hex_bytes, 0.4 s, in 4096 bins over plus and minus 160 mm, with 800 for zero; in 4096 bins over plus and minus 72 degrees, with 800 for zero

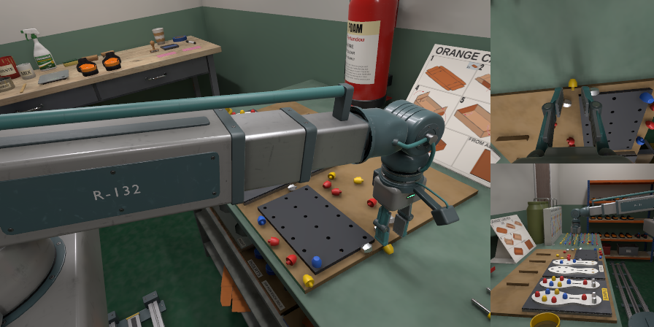R 226 469 430, 1 100 1, -92 2 -38, 32. Base. Camera 525, -7 54 84, 99 12 0

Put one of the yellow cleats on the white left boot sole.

82F80983B7FA80380AAAA800800800
